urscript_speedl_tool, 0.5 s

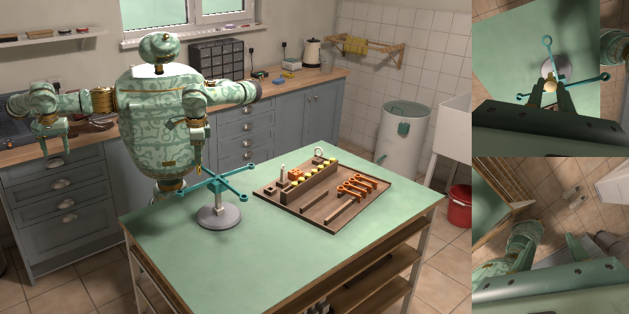R -647 629 1248, -1 100 1, -97 0 -23, 60. L -132 613 1161, 0 100 1, -14 -1 99, 25. Base. Camera 904, 0 47 88, 100 1 0

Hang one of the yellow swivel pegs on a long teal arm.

speedl(in_tool([0.000, 0.000, 0.000, 0.00, 0.00, 0.00]), a=5) # right
rq_move(116) # right
speedl(in_tool([0.140, -0.041, 0.049, 0.00, 0.01, 0.04]), a=5) # left
rq_move(255) # left
set_base([0.000, 0.000, 0.000])
